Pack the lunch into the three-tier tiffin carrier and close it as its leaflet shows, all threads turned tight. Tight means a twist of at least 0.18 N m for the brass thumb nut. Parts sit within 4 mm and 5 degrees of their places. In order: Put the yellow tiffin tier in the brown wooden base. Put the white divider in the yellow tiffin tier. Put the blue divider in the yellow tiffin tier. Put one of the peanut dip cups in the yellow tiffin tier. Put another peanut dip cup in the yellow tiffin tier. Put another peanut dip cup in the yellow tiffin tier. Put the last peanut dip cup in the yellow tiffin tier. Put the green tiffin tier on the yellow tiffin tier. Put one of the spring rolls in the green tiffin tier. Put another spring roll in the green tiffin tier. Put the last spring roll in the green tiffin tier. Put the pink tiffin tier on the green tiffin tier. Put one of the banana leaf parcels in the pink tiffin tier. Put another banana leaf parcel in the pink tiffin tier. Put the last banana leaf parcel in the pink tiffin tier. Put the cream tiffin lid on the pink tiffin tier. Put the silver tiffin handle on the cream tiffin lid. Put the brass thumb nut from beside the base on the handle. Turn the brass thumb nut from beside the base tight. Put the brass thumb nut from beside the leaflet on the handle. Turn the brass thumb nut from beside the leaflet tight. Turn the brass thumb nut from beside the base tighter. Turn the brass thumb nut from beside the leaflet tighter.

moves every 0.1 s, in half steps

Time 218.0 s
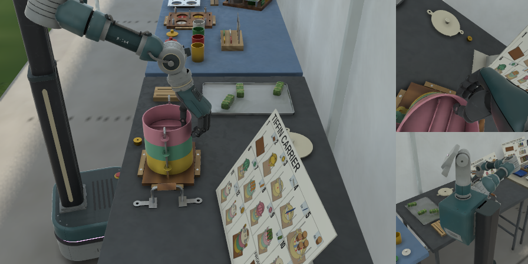C535 R494673513473596508593529477019t515530624i521564625m504564625r488564621l473566609e408587518

R497442503
R507442515502496499500
R525450539506488498500
R541466560509482495500
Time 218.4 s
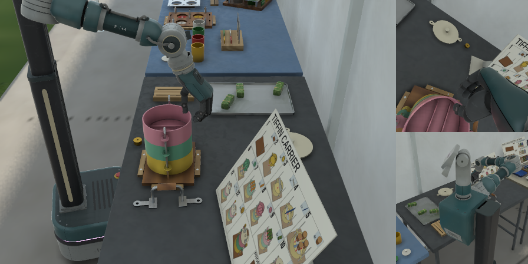C535 R496662517473596509594528481019t515530624i521564625m504564625r488564621l473567609e407585518

R551482572510476494500
R547494568510478494500
R536498551509484495500
R520498530505490496500
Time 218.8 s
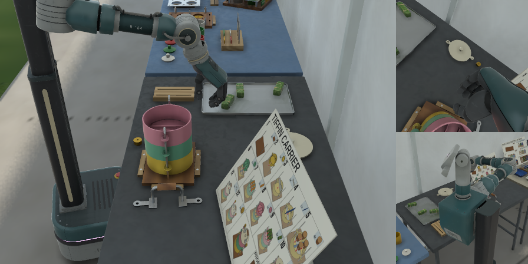C535 R506659530475596512597525498019t515530624i521564625m504564625r488564621l473567609e413591519

R506498513
hold
hold
hold
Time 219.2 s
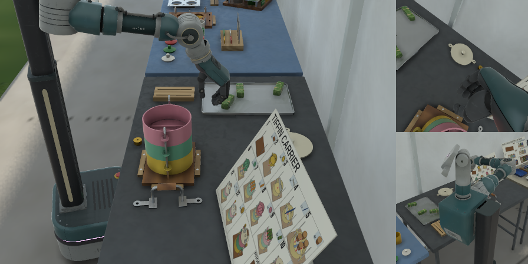C535 R507659532476596512597524500019t515530624i521564625m504564625r488564621l473567609e414592519

Rt500499501i500502501m500500499
Rt500490502i499512503m501493494r500496498l500499499
Rt500476502i497527502m501481476r501482485l503487494
Rt500465499i495534499m502482462r502475465l506476479
Rt500467497i495529496m501490460r503480455l506474462
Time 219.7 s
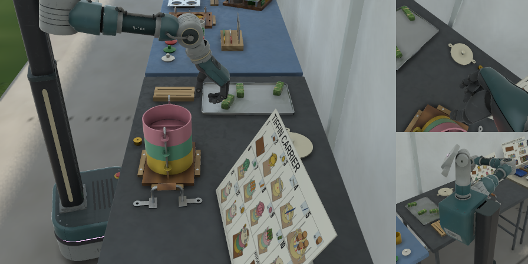C535 R507659532476596512597524500043t515509627i518589628m505546603r489547606l475553602e414592519

Ri498517496m500497476r501494464l504486461
Ri499507498m501499490l501496472
Rm501499494r500501494l500500489
Rr500500498l500500498
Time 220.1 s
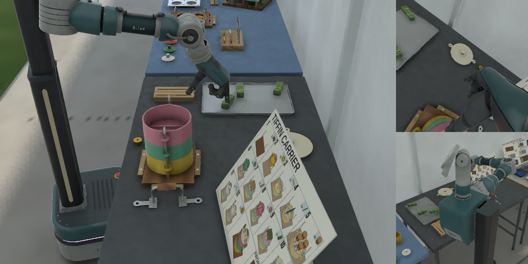C535 R507659532476596512597524500071t515488623i516605624m506543578r490540570l479539562e414592519

Rm500500497r500500498l500500498
Rr500500498
Rr500500498 B500498502
Rr500500498l500500499 B500493509
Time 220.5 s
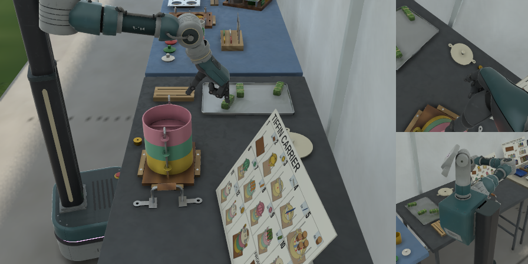C535 R507659532476596512597524500071t515488623i516604624m506543575r490540568l479539561e414592518

B500486517
B500479526
B500473533
B500467540
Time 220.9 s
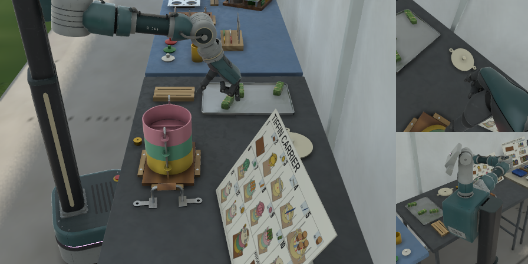C535 R516659533475596510597524507071t515488623i516604624m506543575r490540567l479539560e425592514

B500463545
B500460550
B500458553
B500456554
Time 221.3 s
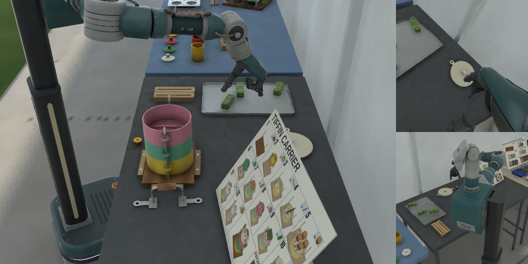C535 R535659539474596506595524521071t515488623i516604624m506543575r490540567l479539560e447592506

R497498503 B501456554
B501457553
B501459551
B500462548
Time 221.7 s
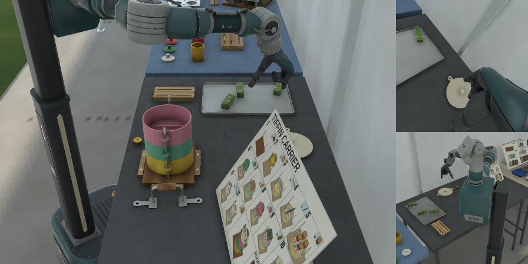C535 R554659548473596502590524536071t515488623i516604624m506543575r490540567l479539560e472592501

B500466543
B500470536
R496498501500500500500 B500476529
B500483521
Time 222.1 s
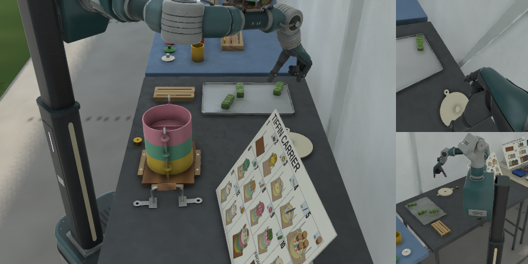C535 R566659556473596499586524546071t515488623i516604624m506543575r490540567l479539560e490592501

B500490513
hold
hold
hold
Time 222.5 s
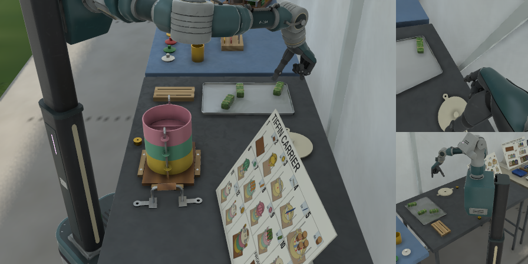C535 R569659558473596498584524548071t515488623i516604624m506543575r490540567l479539560e494592501

hold
hold
hold
hold
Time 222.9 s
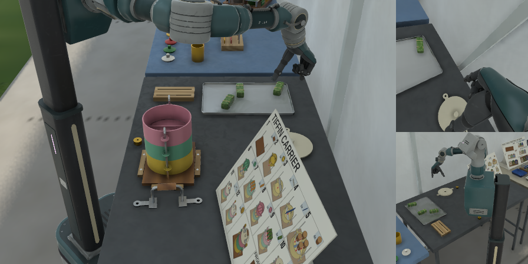C535 R569660558473596499585524548071t515488623i516604624m506543575r490540567l479539560e494592501

hold
hold
hold
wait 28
R499508517503496500500t500505501i499496501
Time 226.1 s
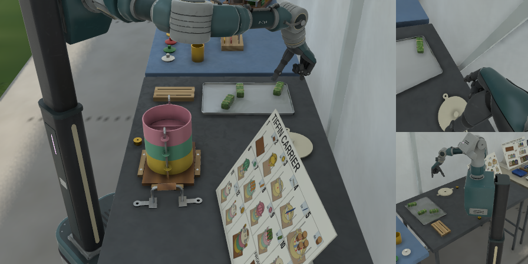C535 R569659558473596499584524548071t515488623i516604624m506543575r490540567l479539560e494592501

R501518536504490499500t500509502i499495501m500500499r500500499l500501499
R504530560507482499500t501505501i500499500m500501500
R506540579510478499500t500504501i500499500m500500499
R505546590512474498500t500499500i500504499m500500501
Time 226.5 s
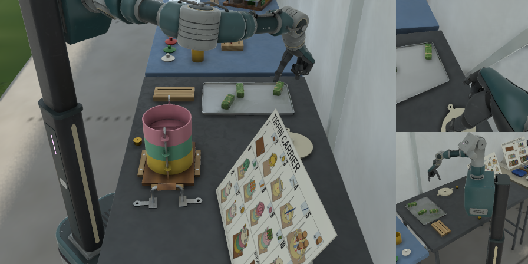C535 R570666570473596501578521558061t515495624i515597626m506544574r490540566l478539559e500599506

R505548593513474497500
R507548594513474497500
R507548594513472497500t500499500
R505548595513472497500
